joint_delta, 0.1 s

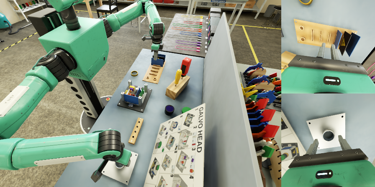R joints 102 77 -107 105 -89 84 -62, 516 -484 48, 0 1 -100, -100 0 0, 70. L joints 112 55 -109 122 -80 82 -116, 482 242 112, 1 -1 -100, 0 100 -1, 20. Torso joints 568. Base. Camera 669 -586 666, -24 61 -75, 94 33 -3

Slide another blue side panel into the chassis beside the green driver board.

R501500500499500501500500 L499538488492486506457500 T499 B500500500
